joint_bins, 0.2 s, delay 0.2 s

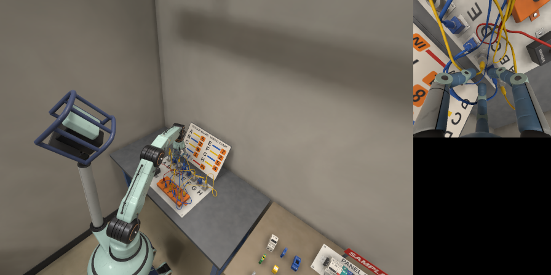R joints -25 38 60 -4 74 -88, 554 257 141, -1 0 -100, -40 92 0, 26, tips 0 -21 147, 18 11 146, -18 11 146. Torso joints 262. Base. Camera -123 -543 1191, 60 48 -64, 67 -74 7

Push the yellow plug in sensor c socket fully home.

128 128 129 128 127 128 48 128 128 128 128 128 128 128 128 128 128 128 128 128
